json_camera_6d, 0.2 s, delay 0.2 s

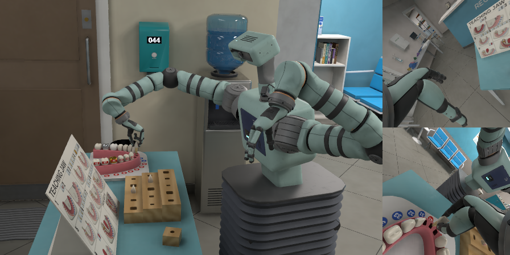R -230 71 1765, -3 95 31, 100 5 -7, 4, tips 13 27 104, 14 50 105, 6 38 53. L 170 59 1027, -3 95 32, 68 -21 70, 81, tips 13 10 103, 18 -89 104, 3 -90 105. Base. Camera 736, 3 -95 -32
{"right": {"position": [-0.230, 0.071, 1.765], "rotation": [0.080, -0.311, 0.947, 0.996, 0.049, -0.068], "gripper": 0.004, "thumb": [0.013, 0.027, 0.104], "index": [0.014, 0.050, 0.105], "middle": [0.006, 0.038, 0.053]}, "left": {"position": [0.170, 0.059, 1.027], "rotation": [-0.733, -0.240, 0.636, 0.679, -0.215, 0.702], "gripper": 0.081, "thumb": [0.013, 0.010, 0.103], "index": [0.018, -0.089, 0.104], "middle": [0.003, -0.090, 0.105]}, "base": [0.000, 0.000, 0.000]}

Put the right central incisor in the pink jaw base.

{"right": {"position": [-0.231, 0.093, 1.772], "rotation": [0.080, -0.311, 0.947, 0.996, 0.049, -0.068], "gripper": 0.000, "thumb": [0.015, 0.038, 0.101], "index": [0.015, 0.040, 0.101], "middle": [0.006, 0.038, 0.053]}, "left": {"position": [0.170, 0.059, 1.027], "rotation": [-0.733, -0.240, 0.636, 0.679, -0.215, 0.702], "gripper": 0.081, "thumb": [0.013, 0.010, 0.103], "index": [0.018, -0.089, 0.104], "middle": [0.003, -0.090, 0.105]}, "base": [0.000, 0.000, 0.000]}
